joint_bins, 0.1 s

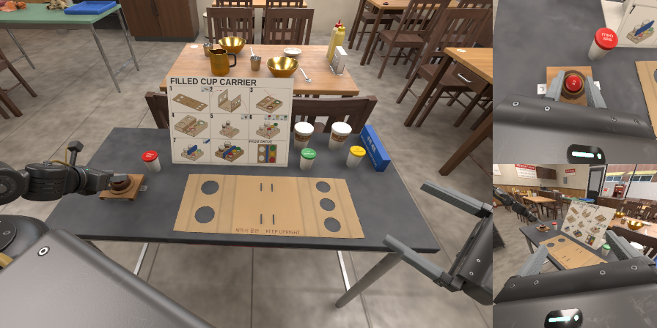R joints 32 56 -32 142 -28 -5 -119, 415 -110 287, 35 93 -7, 91 -32 28, 110. L joints 66 108 -111 121 1 -21 -89, 356 615 65, 71 13 -69, 18 -98 0, 39. Torso joints 707. Base. Head 27 46. Camera 122 37 604, 62 32 -72, 45 -89 0

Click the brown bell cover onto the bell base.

128 128 128 128 128 128 128 255 127 136 136 133 121 130 130 183 128 128 128 128 128 128
